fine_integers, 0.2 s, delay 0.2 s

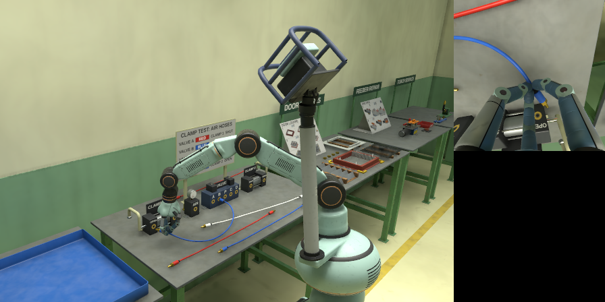R 467 419 67, 4 2 -100, 68 74 4, 0, tips 0 -3 146, 11 7 146, -7 3 144. Base. Camera -696 1291 932, 65 -68 -32, -72 -70 3
46721,41944,6711,11292,28934,477,30,0,-289,14626,1145,742,14576,-722,324,14408,0,0,0

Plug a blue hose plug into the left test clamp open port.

49328,41492,5252,15305,26759,528,2246,0,1968,13080,-1644,-949,12456,1675,-971,12580,-8,-6,0
